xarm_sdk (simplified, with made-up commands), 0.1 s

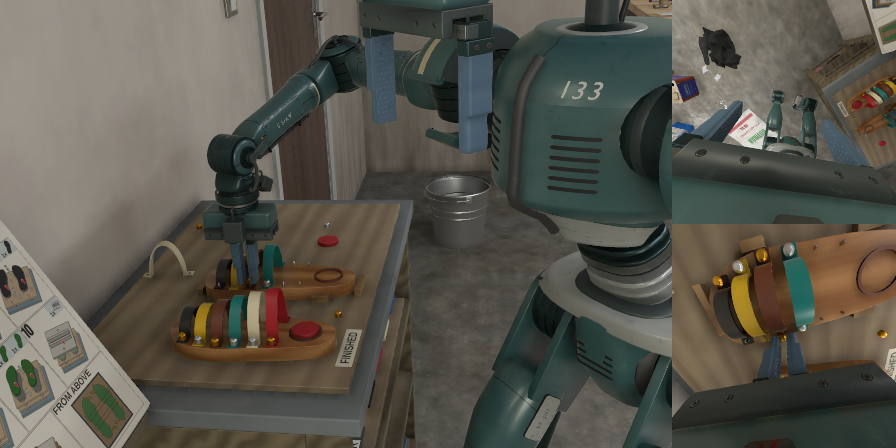R 338 -436 60, 0 0 -100, -76 65 0, 10. L 390 146 444, 0 0 -100, 0 -100 0, 110. Base. Camera 745 638 605, -44 -81 -38, -86 50 -7
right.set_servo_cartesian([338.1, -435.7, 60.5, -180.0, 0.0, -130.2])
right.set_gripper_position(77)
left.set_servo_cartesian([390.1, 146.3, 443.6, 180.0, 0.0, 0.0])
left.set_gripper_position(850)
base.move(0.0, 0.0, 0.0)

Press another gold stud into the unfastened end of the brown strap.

right.set_servo_cartesian([338.0, -435.8, 57.1, -179.9, 0.0, -130.2])
right.set_gripper_position(1)
left.set_servo_cartesian([390.4, 146.5, 443.3, 180.0, 0.0, 0.0])
base.move(-0.1, 0.1, 0.0)
